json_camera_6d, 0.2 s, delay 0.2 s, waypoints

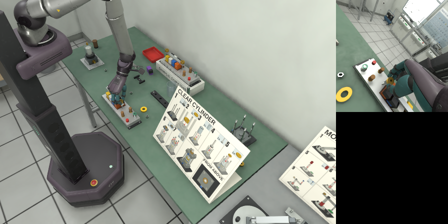R -244 -60 1279, -1 67 74, -52 63 -58, 16, tips 14 32 124, 24 62 126, 6 64 125, -10 43 56, -22 42 51. Base. Camera 1009, 0 -66 -75
{"arm": {"position": [-0.244, -0.060, 1.279], "rotation": [0.856, 0.387, -0.343, -0.517, 0.630, -0.580], "gripper": 0.016, "thumb": [0.014, 0.032, 0.124], "index": [0.024, 0.062, 0.126], "middle": [0.006, 0.064, 0.125], "ring": [-0.010, 0.043, 0.056], "little": [-0.022, 0.042, 0.051]}, "base": [0.000, 0.000, 0.000]}

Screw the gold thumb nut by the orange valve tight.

{"arm": {"position": [-0.244, -0.060, 1.278], "rotation": [0.882, 0.354, -0.312, -0.472, 0.648, -0.598], "gripper": 0.018, "thumb": [0.014, 0.029, 0.124], "index": [0.024, 0.064, 0.126], "middle": [0.006, 0.066, 0.125], "ring": [-0.010, 0.041, 0.057], "little": [-0.021, 0.041, 0.051]}, "base": [0.000, 0.000, 0.000]}
